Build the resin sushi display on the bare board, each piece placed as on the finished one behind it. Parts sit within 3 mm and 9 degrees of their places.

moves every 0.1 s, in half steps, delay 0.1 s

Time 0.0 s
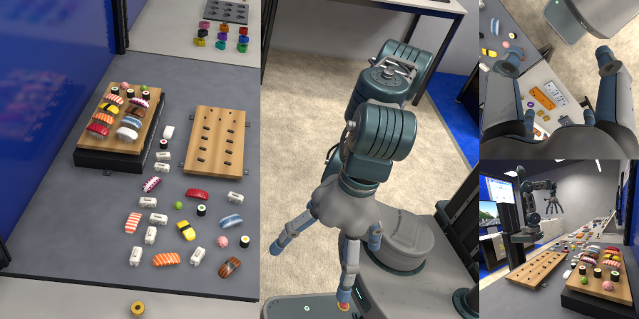C542 R556640350500600500514500401160t500407658i593500658m500593658r407500658e586583414

hold
B499500497
B497500488
B493500474
B490500462
R501500502 B487501452
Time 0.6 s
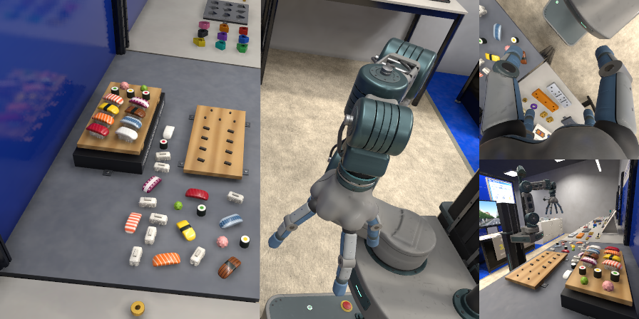C542 R556640355500600500509500400160t500407658i593500658m500593658r407500658e588583416

B485501443
R501500502 B483501436
B481501431
B480501427
B480502425
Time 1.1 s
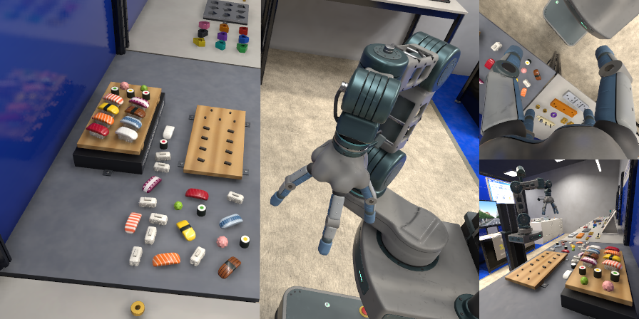C542 R558640375500600500485500401160t500407658i593500658m500593658r407500658e604583427

B480502426
B481501430
B482501435
B484501439
B486501446
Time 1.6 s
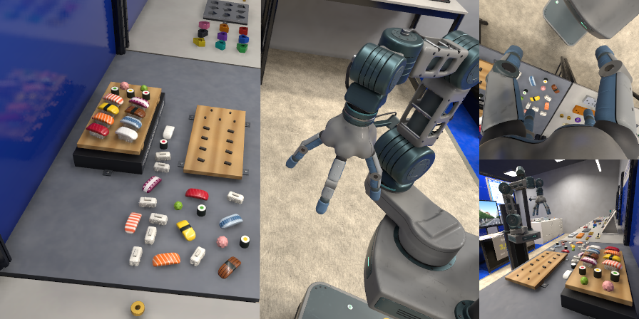C542 R567640397500600500458500409160t500407658i593500658m500593658r407500658e625583434

B488501457
B491501469
B495501481
B498500492
R497500499 B506500495
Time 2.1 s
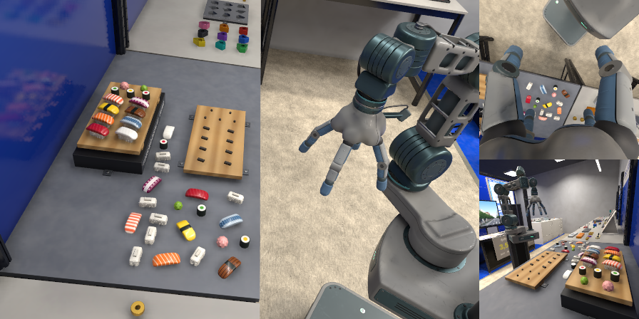C542 R574640406500600500447500415160t500407658i593500658m500593658r407500658e638583435

B518500491
B532500483
B543499476
R499502503 B551499471
B557499470
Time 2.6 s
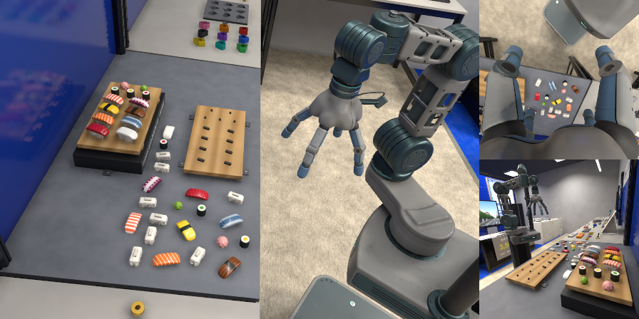C542 R561639419500600500442500418160t500407658i593500658m500593658r407500658e629583443

B559499470
B558498470
B553498472
B545499478
B534499484
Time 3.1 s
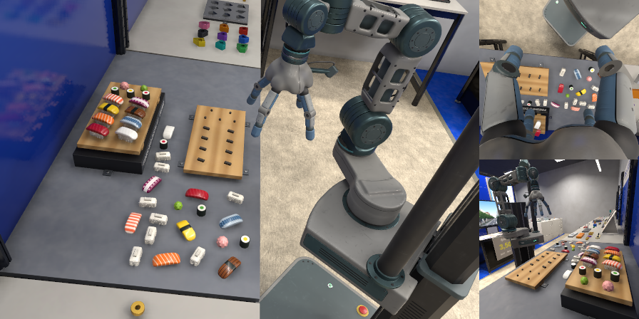C542 R540640448500600500434500425160t500407658i593500658m500593658r407500658e610583465

B522500489
B509500495
hold
hold
hold
